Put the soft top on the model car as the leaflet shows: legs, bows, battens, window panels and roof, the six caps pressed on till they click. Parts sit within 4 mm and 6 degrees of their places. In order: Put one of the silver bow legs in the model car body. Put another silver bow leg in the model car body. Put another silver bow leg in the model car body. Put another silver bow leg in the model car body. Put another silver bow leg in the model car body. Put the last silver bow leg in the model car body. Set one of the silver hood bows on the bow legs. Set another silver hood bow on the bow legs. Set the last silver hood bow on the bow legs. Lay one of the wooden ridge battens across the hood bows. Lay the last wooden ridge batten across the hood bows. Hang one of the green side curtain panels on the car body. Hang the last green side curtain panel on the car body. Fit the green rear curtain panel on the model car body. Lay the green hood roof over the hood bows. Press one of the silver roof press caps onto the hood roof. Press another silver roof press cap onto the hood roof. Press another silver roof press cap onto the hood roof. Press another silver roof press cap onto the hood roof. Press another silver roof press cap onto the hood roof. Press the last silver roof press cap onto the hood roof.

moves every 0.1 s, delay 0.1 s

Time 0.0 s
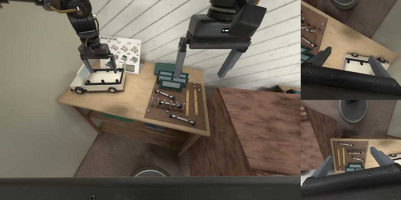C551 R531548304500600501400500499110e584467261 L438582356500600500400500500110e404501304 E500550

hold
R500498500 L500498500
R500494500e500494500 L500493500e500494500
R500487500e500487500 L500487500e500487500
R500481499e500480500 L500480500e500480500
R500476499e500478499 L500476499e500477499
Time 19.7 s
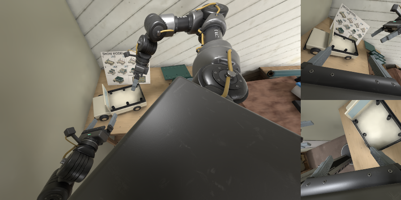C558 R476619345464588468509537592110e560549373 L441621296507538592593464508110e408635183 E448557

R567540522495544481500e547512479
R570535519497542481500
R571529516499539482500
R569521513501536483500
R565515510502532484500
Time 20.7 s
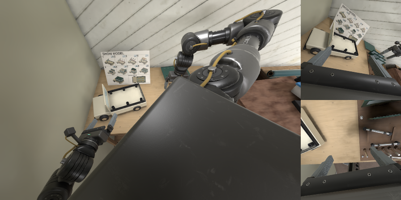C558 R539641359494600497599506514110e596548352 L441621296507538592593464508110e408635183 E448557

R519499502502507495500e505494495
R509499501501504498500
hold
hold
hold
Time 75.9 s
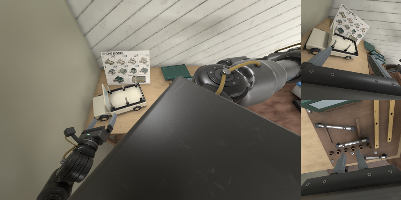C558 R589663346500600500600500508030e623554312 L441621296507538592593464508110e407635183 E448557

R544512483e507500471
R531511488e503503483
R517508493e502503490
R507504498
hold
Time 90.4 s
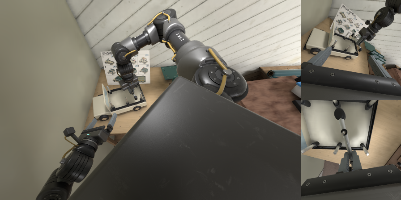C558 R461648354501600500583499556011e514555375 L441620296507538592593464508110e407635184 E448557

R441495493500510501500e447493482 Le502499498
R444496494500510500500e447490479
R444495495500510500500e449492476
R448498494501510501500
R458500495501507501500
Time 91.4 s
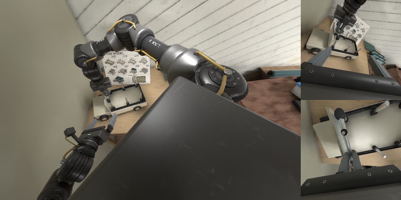C558 R422648350500600500594500534011e477554358 L441621296507538592593464508110e408635183 E448557

hold
R500504501499500499500
R501509502498500499500
R501512502
R500512501
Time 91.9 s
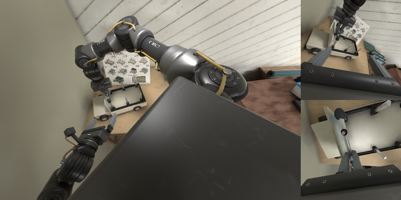C558 R422650350501600499594499534011e477556358 L442621296507538592593464508110e408635183 E448557

R500511500
R500510500
R500506500
hold
hold
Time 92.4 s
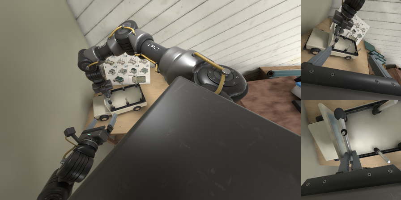C558 R422654350501600499594500535011e476559358 L441621296507538592593464508110e408635183 E448557

hold
R500501500500501500511
hold
hold
hold
hold
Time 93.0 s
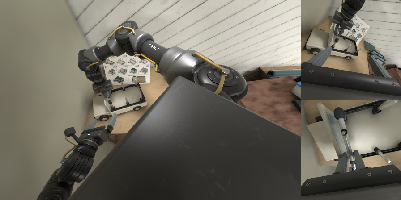C558 R422655350501600499594500534022e476559357 L441621296507538592593464508110e408635183 E448557

hold
R500493500
R500480500
R502467500500499500500
R506460499e507465506
R515466497500498500500e514467510
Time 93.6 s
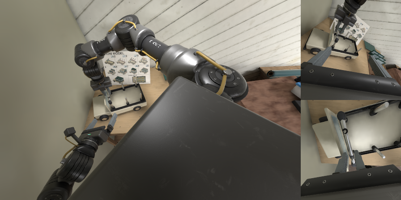C558 R423646350501600499594500535022e478555359 L442621296507538592593464508110e408635183 E448557

R525482496500496500500e520481512
R535504494500494500500e526498516 Le498501501
R542521495500493499500
R548528494499492499512
R553526492499491500500
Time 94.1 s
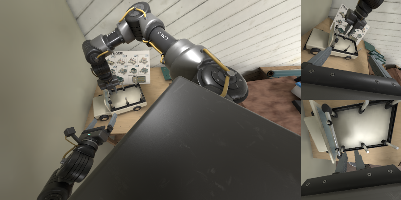C558 R438644348501600500590499543022e488548365 L441621296507538592593464508110e408635183 E448557

R556518491500490500500
R557511490500490500500
R557513490500490500500
R553521492500491500500e537513510
R550530493500492499500e532518507
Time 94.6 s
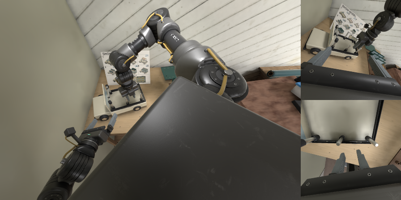C558 R466653344500600500582500557034e508554373 L441621296507538592593464508110e408635183 E448557

R548535493499492499500e531523504
R546536493499492500500e533526502
R546536493500492500500e533525501
R548535492500492500500
R549532492500492500500e544526497
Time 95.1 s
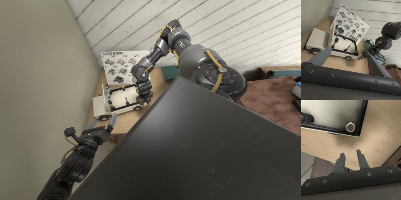C558 R490671340501600499573499568034e524565375 L442621296507538592593464508110e407635183 E448557

R553525492500491500500e553522495
R556516492500491501500
R558507491500490501500
R559503490500490500500
R558500490500490500500e564493484
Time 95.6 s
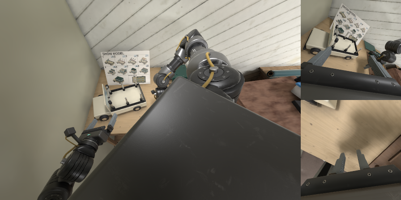C558 R518680335501600500561500579034e550573372 L441621296507538592593464508110e408635183 E448557

R558499491500490500500
R559499491500490501500
R558500490500490501500
R559500491500490500500
R559499491500490500500
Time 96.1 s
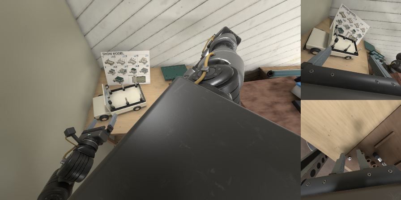C558 R547681331501600500546499589034e580567363 L441621296507538592593464508110e408635183 E448557

R559499491500489501500
R558499491500489501500
R559499492500490501500
R558499491500490501500e507489495 Le500501500
R558499491500490500500e502495499
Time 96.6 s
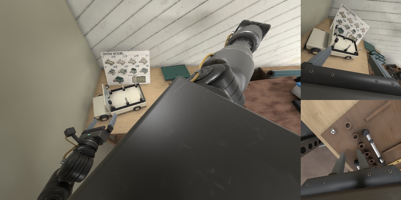C558 R577680326501600500530500595034e594556354 L441621296507538592593464508110e408635183 E448557

R560499490500489500500e499503502
R560500491500489500500
R557501491500490500500
R548503492501492500500
R535504494501494500500
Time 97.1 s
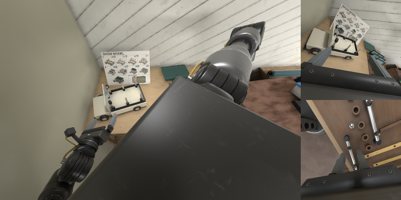C558 R606681322501600500512500599034e594557354 L441621296507538592593464508110e408635183 E448557

R520505496500497500500
hold
R502501499
R500500499500500500500
hold
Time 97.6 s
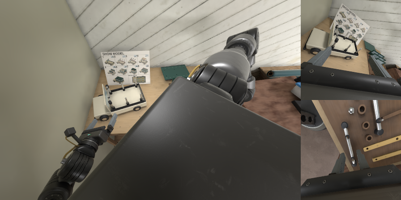C558 R614682320500600500508500600034e595563353 L441621296507538592593464508110e408635183 E448557

R500500500
R499501500
R499508500
R499515500
R499523500e500519496
R499525500e501520494
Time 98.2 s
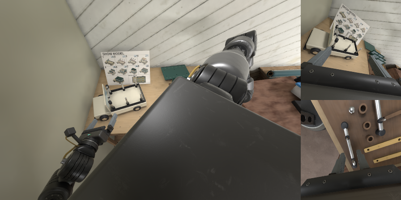C558 R613686321500600500508500600034e594566353 L442621296507538592593464508110e408635183 E448557

R500522498500501500500
R500515499
R500507500
hold
hold
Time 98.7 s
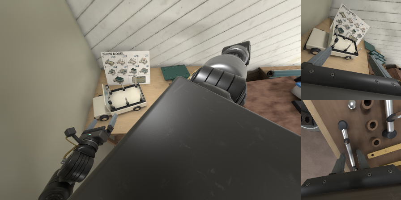C558 R613695320500600500509500600034e594574351 L441622296507538592593464508110e408636183 E448557

R500500500500500500466
R500500500
hold
hold
hold
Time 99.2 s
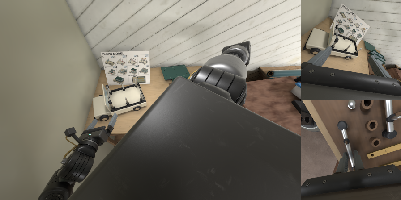C558 R613695320500600500509500600012e594574351 L441622296507538592593464508110e408636183 E448557

hold
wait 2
R499487500
R496474501
R487467503500502500500
R475471505500505500500
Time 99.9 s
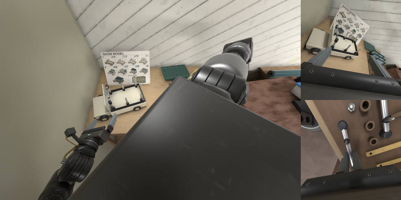C558 R613690321500600500509500600011e594569352 L441622296507538592593464508110e408636182 E448557

R462477509500508500500
R452482512500510500500
R446485514500510500500
R445486515500510500500
R444487514499511500500
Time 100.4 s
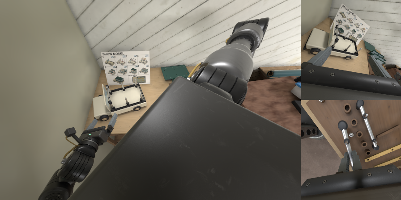C558 R593679325501600501522499597011e594553354 L441622296507538592593464508110e409636183 E448557

R444487514499511500500
R445486514500511500500
R445486514500511500500
R445487514500511500500
R445487514500510500500
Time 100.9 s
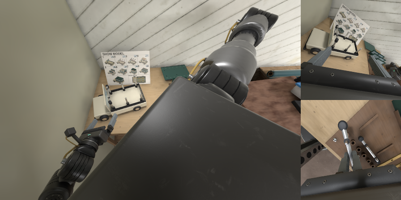C558 R565672333500600500540500591011e593548355 L441622296507538592593464508110e409636183 E448557

R445487514500510500500
R446487514500511500500
R445487514500511499500
R445487514500511499500
R446487514500511499500
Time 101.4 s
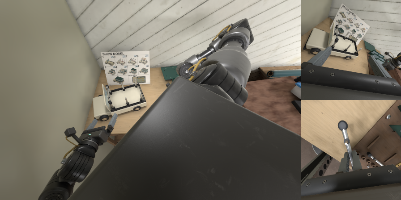C558 R537665340499600500557500582011e585561360 L441622296507538592593464508110e408636183 E448557

R446487514500511499500e454531518
R445487514500511499500e447520520
R445487514500510499500e443508520
R445486514500510499500e443497519
R444486514500511500500e443490516
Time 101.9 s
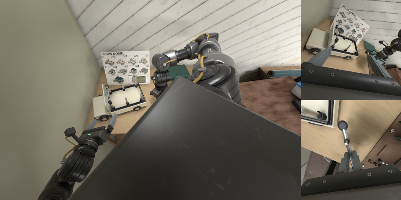C558 R509658348500600500571500570011e562573369 L441621296507538592593464508110e408636183 E448557

R444487514501511500500e444484514
R445488514501511500500e445482510
R444488514501511500500e445478507
R444490514500511500500e445475503
R443491515500510501500e446471500
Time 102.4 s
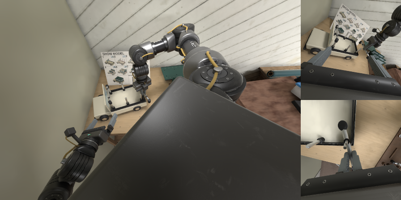C558 R481651355501600500583499555011e534566376 L441621296507538592593464508110e409636183 E448557

R444492515500510501500e446471496
R445492514501510500500e447478492
R448494513501510500500e452488489 Le500499499
R460498510501508500500e464498490
R473501507500506501500e477501493 Le503499497
